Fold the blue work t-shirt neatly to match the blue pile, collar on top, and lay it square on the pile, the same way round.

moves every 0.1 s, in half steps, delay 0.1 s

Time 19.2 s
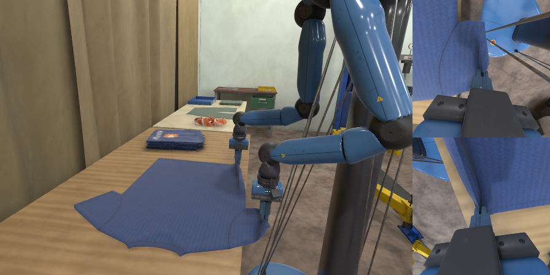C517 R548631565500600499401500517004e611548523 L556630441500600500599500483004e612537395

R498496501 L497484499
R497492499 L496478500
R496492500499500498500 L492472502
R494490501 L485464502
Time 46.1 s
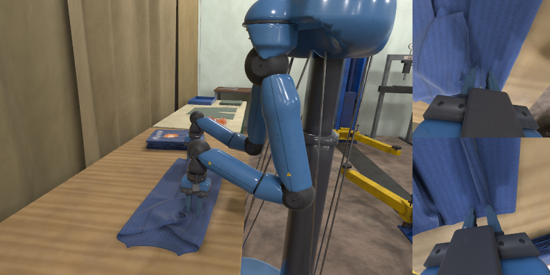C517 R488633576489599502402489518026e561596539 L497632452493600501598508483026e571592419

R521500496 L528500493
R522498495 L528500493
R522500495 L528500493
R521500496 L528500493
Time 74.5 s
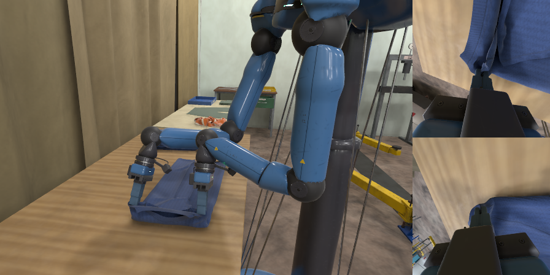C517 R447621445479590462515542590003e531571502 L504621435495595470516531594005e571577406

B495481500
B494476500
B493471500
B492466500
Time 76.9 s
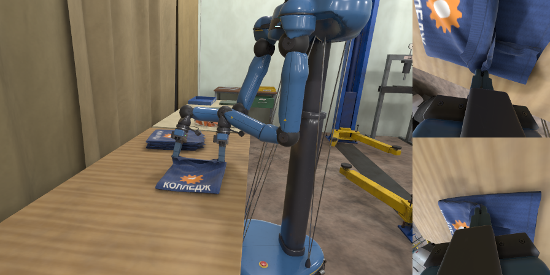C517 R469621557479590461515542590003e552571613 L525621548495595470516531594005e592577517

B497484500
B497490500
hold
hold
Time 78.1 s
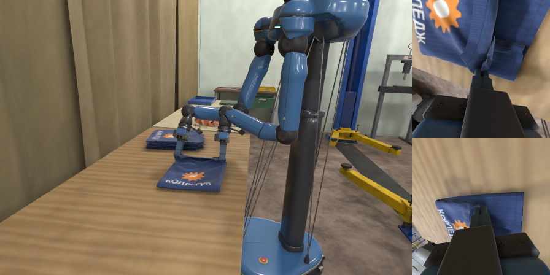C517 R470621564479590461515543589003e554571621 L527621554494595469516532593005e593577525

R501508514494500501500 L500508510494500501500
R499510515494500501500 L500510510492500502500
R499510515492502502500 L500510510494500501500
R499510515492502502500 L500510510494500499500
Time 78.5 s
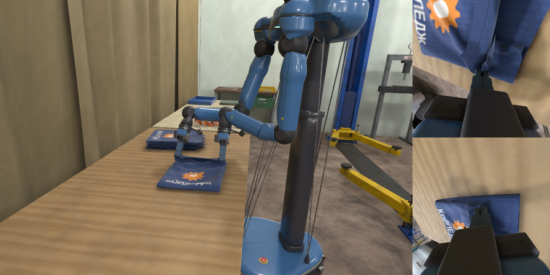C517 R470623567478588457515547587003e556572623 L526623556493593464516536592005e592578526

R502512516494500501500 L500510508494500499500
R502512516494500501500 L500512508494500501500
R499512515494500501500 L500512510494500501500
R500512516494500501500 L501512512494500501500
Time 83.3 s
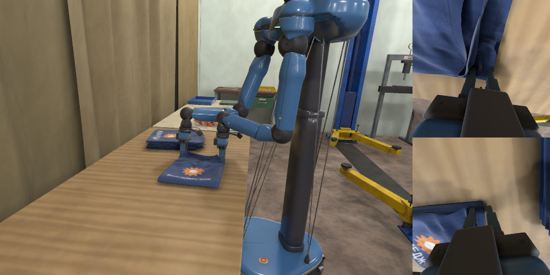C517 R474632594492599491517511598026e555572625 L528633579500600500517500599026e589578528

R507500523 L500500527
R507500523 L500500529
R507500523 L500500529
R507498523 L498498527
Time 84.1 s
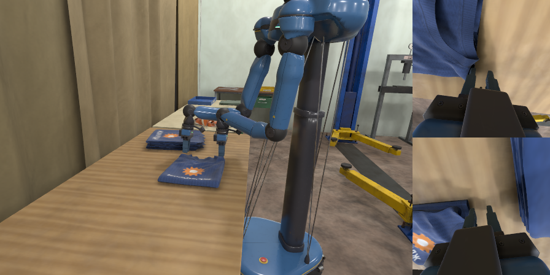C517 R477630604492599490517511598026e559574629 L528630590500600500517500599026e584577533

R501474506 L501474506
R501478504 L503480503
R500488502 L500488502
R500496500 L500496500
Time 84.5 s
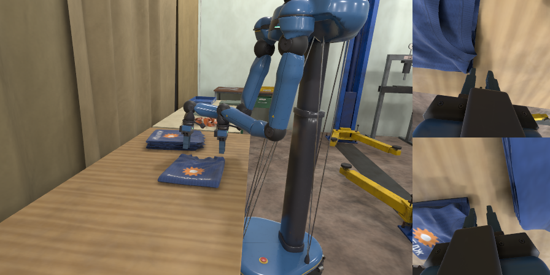C517 R477624605492599491517511598026e560574629 L528625591500600500517500599026e583577534

hold
hold
B501504500
B504516500
B508532500
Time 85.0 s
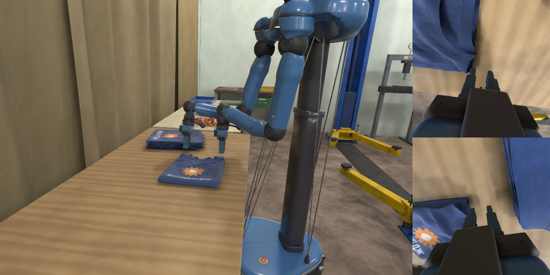C517 R477624604492599490517511598026e559574628 L528625591500600500517500599026e583577534

B510543500
B511548500
B511545501
B509535500
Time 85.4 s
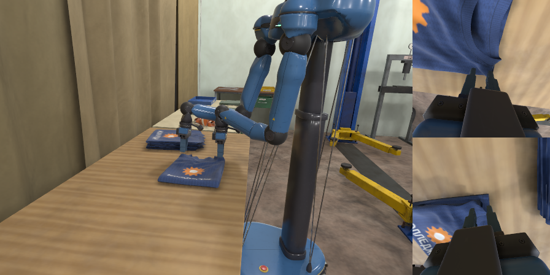C517 R474624587492599491517511598026e556574611 L525625573500600500517500599026e580577517

B504519500
hold
hold
hold
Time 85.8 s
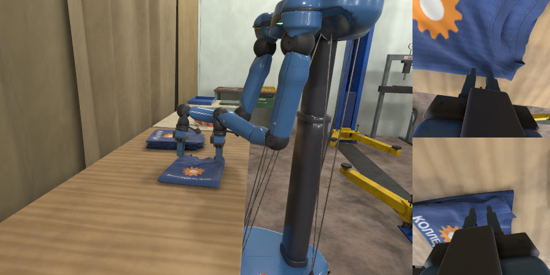C517 R472624576492599491517510598026e554574601 L523625562500600500517499599026e578577506

hold
hold
hold
hold
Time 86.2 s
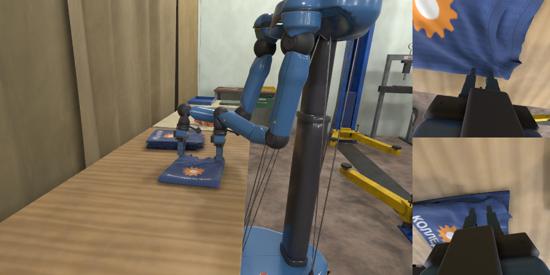C517 R473624577492599491517511598026e555574601 L523625564500600500517500599026e578577507

hold
hold
hold
R497496488500500500530 L497496488500500500530
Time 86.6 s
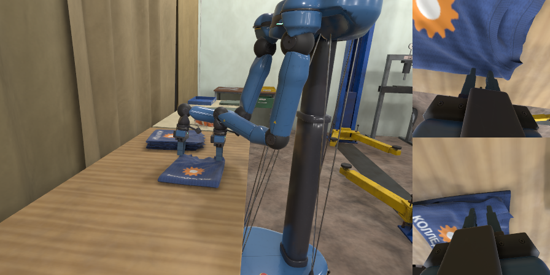C517 R473624577492599491517511598026e555574601 L523625564500600500517500599026e578577507

R495494477502500500500 L497492478
R492490463 L494490466
R489488453502500502500 L493488459
R488488445504500501500 L491488451
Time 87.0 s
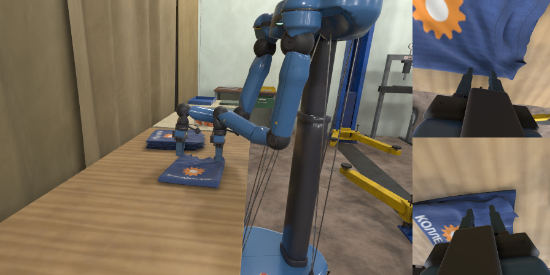C517 R472623572492599491517510598044e552573599 L523623559500600500517500599046e580577505

R487488441 L492490444
R484490438504500499500 L491492443
R486494438 L492494444
R486498440502498502500 L490498445
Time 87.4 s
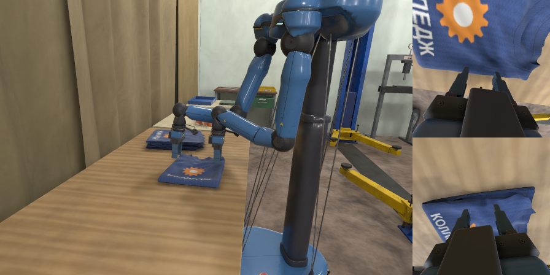C517 R468621559492600495517507598056e546570593 L521621548500600500517500599056e583578501

R486500440504498501500 L489500443
R486502440 L490502445
R486506440502500502500 L492506444
R486510440504500501500 L491510443
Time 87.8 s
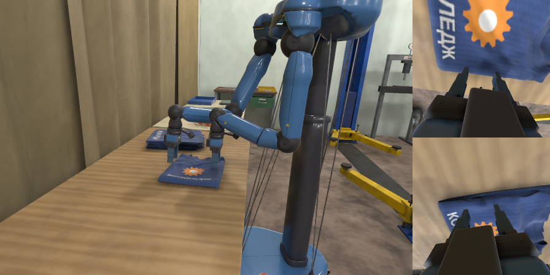C517 R465621546492600497517504599056e540566586 L518621535500600500517500599056e587578498

R486510438 L490512445
R487512443502500500500 L490512449
R489512451502500500500 L492514455498498500500
R491510461502500502500 L494512464
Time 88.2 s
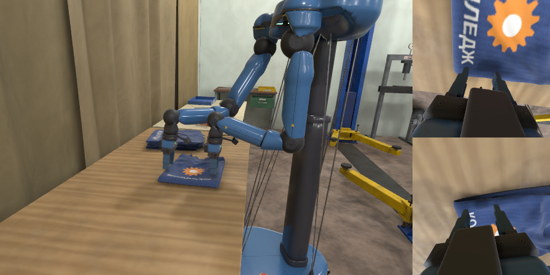C517 R462624533492600500517501599056e533559577 L516624523500600500517500599056e591577498

R494508475 L497508476
R497504488
L500500498
hold
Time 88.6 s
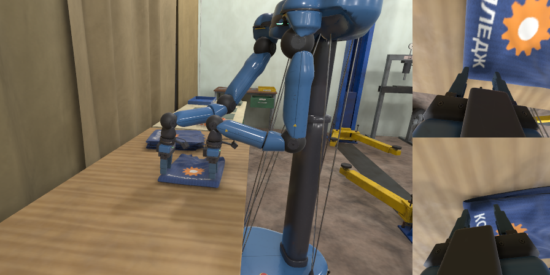C517 R461626526491600502517500599056e530555572 L515626517500600500516500599056e592577498

hold
R500504500 L500504500
R500508502 L500510500
R500512502500500498500 L500514502
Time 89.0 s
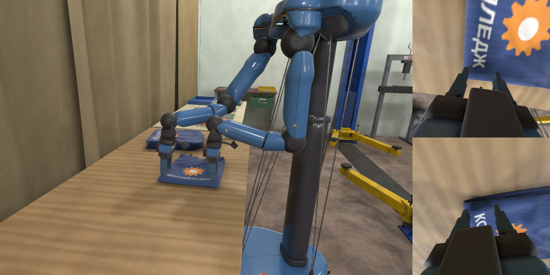C517 R461626527491600501517500599056e530555572 L515626517500600500516500599056e592577498

R503516503 L500514502502500502500
R501516504500498498500 L500516502
R503516505 L502516502
R500512502 L503514503
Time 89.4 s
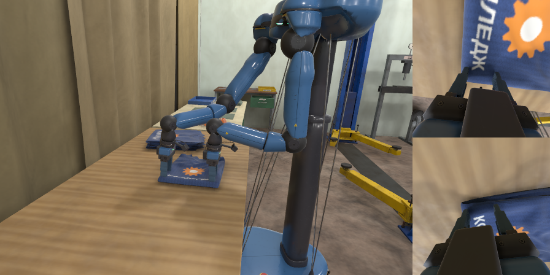C517 R461630527493600501516500599056e529554572 L515629518500600501516500599056e592577498

R500510502 L500510502
R500506502 L500506500
hold
hold
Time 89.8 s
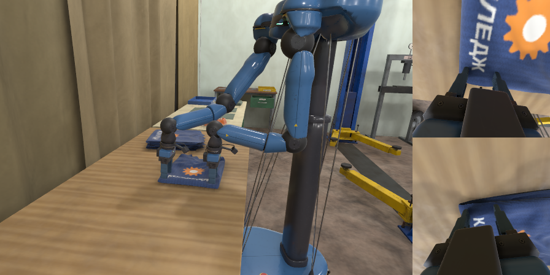C517 R461632528493600501516500599056e529554572 L515632518500600501516500599056e593577498

R500498500
hold
R500500500
R500502500 L500502500
R500504500 L500506500
R500504500 L500510500
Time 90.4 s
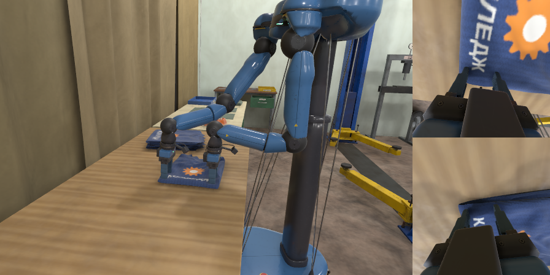C517 R461632528493600501516500599056e529554572 L515632518500600501516499599056e593577498

R500504500 L500510500
L502508500
R500502500 L502508500
R498504500 L500510500
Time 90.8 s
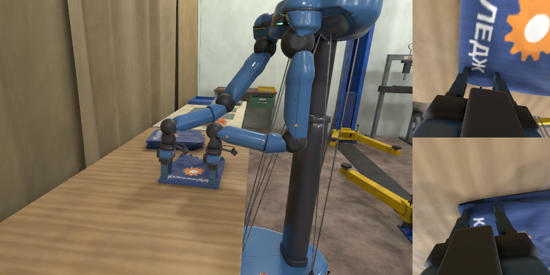C517 R461633528493600501516500599056e528554572 L515634518499600501516499599056e593577498

R498506500
hold
R500504500
R500504500
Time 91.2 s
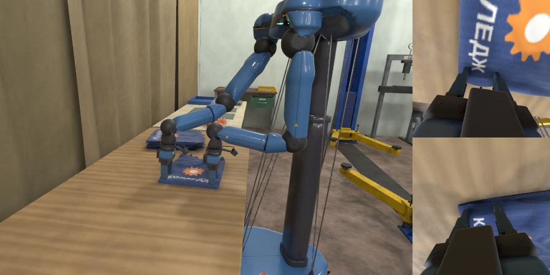C517 R461633528493600501516500599056e528553571 L515634518499600500516500599056e592577498

R500506500 L502508500
hold
hold
R500506500 L500510500
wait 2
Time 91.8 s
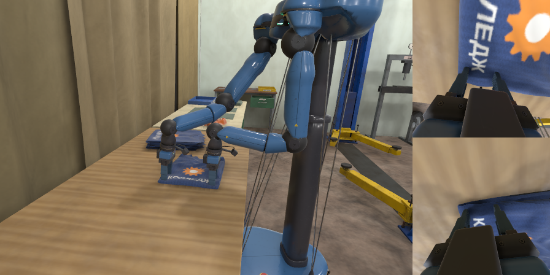C517 R461634528492600501516500599056e528553571 L515634518499600500516500599056e593577498

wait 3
R500506502502500498495 L502508500500500500495
L502508502
R501508504500500500490 L501508504502500498490
R501506506 L501508504
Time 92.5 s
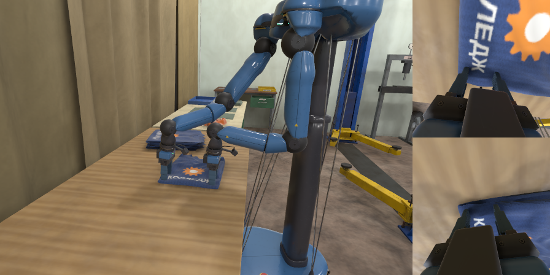C517 R461634528493600501516500599051e527552571 L515634518499600500516500599052e593577498

R502506508500502498497 L501510504500500500497
R502508508 L501508506
R499508506500500500495 L503508505502500500494
R500508508 L503510505
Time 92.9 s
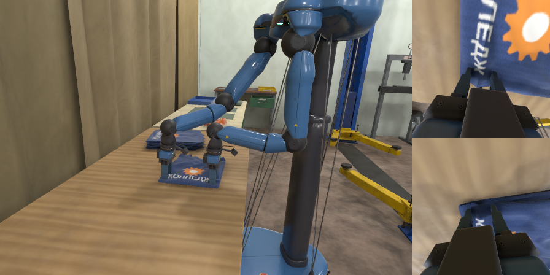C517 R461634528493600501516500599043e528553572 L515634519499600500516500599044e592577498

R502508508502500500496 L501508506500500498496
R502508508 L501508506
R502508508500500500495 L501508506502500500495
R502508508 L503508505
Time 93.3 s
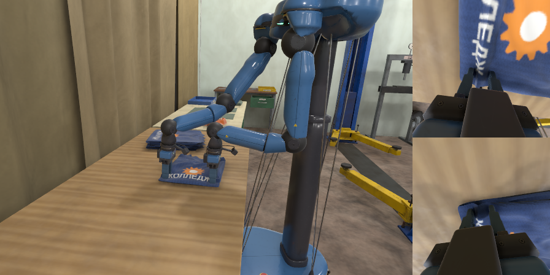C517 R461634529493600501516500599035e528554572 L515634520499600500516500599035e592577498

R502508508502500498496 L503508505500500500495
R502508508502500498500
R502508508500500500495 L501510504500502498495
R502510508 L501508506
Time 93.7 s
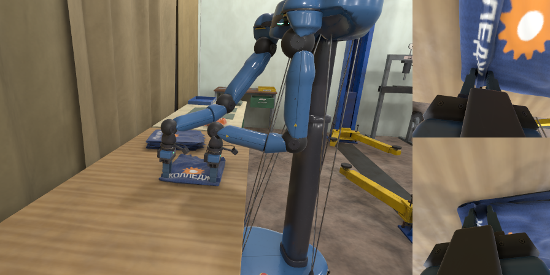C517 R461634530493600501516500599027e529555573 L516634521499600500516500599028e592577497

R502510508500500500496 L503508505502500498494
R502510508 L503508505
R502510508502500498495 L501508506500500500494
R502508510 L501508506
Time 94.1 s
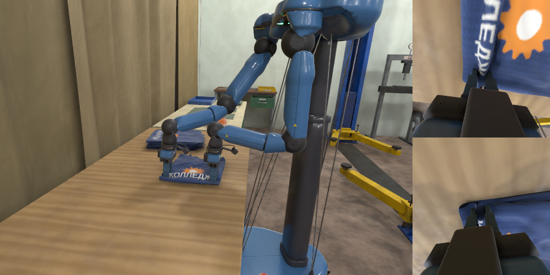C517 R461634531493600500516501599020e530556574 L516634522499600500516500599020e592577497

R502508510502500500494 L503508505502500498493
R502510508 L504508507502500498500
R502510508500500500496
L501510504
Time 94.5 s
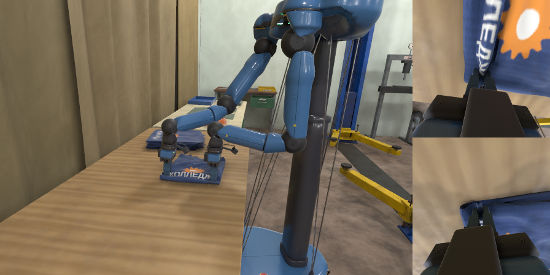C517 R462634532493600501516500599012e530556575 L516634523499600500516500599015e592577497

R501508506
L503508503500500498490
hold
L500510502502500500496
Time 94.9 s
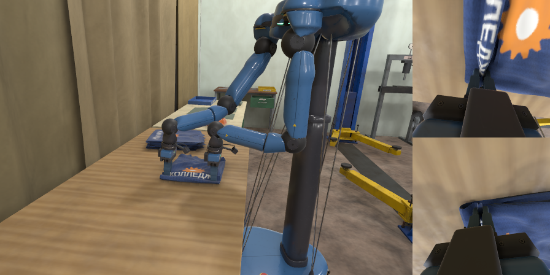C517 R462634533493600501516501599010e530557575 L516634523499600500516500599012e592577497

R501508506502500500496 L500508502502500500494
L502508502
R501510504
hold
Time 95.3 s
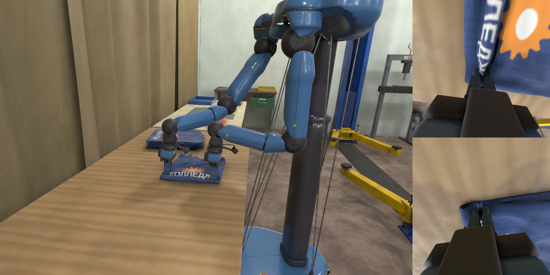C517 R462634533493600501516500599010e530557575 L516633523499600500516500599013e592577497

R501508504
hold
R501508504
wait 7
R500506502500500498508
R502506498500500498516
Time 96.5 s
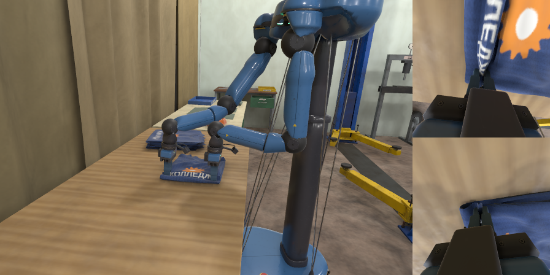C517 R462634533493600501516500599008e530557575 L516633523499600500516500599012e592577497

R499508496502500498500
R498508492502500498517 L502510502
R500506492
R500506492499500496509
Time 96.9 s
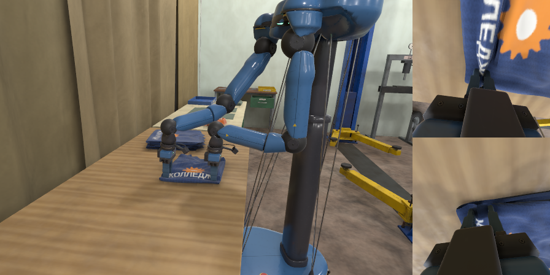C517 R461634531494600501516500599031e529555574 L516634523499600500516500599012e592577497

R498508490
R498506492500500498508
R500506490500500498500
R500508490500500498509
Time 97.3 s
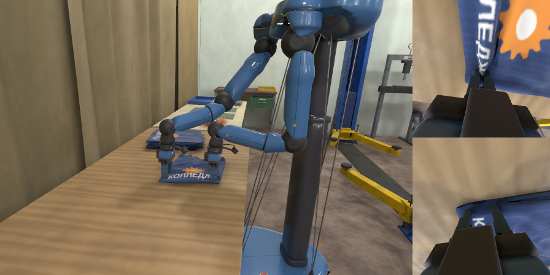C517 R461634530496600501516500599047e527552572 L516634523499600500516500599012e592577497

R500506490500500498500
R498506492499502496500
R499508494
R500506498500500498500
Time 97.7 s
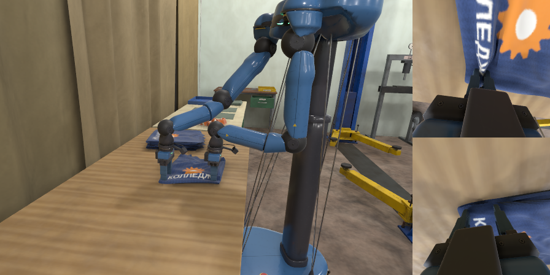C517 R461634528498600501517500599056e524549570 L516634523499600500516500599012e592577497

hold
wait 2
R500508498
R500510498
R500510500
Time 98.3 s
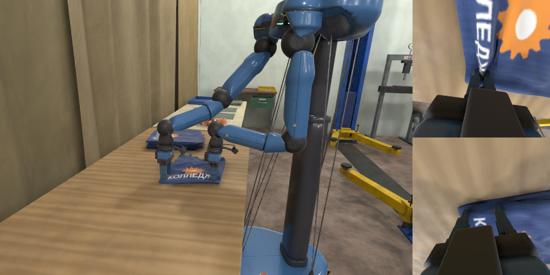C517 R461634528499600501516500599056e523548569 L516634523499600500516500599012e592577497

R500510500
hold
R500512500
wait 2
R500510500
hold
R500512500
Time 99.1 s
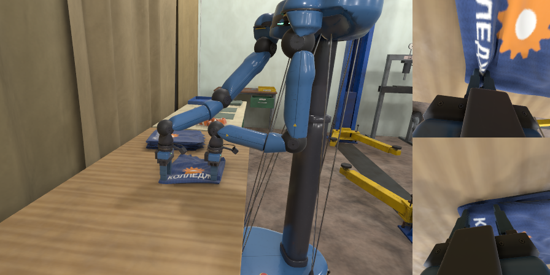C517 R461634528499600500516500599055e523548569 L516634523499600500516500599012e592577497

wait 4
R500512500500500500495
R500510502
R501510504500500500490
R501512506
